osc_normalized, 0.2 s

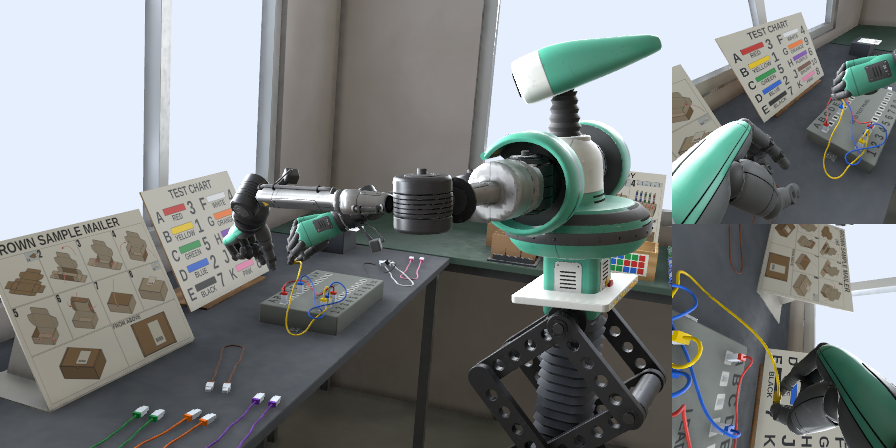R 595 119 137, 63 -19 -75, 37 93 8, 1, tips 14 35 125, 16 58 126, 7 44 65, -10 42 58, -22 41 53. L 500 375 201, -18 -48 -86, -93 37 -2, 9, tips 15 -29 124, 15 -64 125, 7 -44 74, -10 -41 66, -21 -39 59. Base. Camera -427 1721 635, 49 -85 -21, -86 -51 6

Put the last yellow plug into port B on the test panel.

[0.002, 0.015, 0.018, 0.146, 0.262, -0.237, 1.00, -0.006, -0.004, 0.000, -0.003, 0.009, 0.003, 0.000, 0.006, -0.005, 0.000, 0.000, 0.000, -0.002, 0.006, -0.006, 0.000, 0.000, 0.000, 0.000, 0.000, 0.000, 0.80, 0.000, 0.000, 0.000, 0.000, 0.000, 0.000, 0.000, 0.000, 0.000, 0.000, 0.000, 0.000, 0.000, 0.000, 0.000, 0.000, 0.000, 0.000]
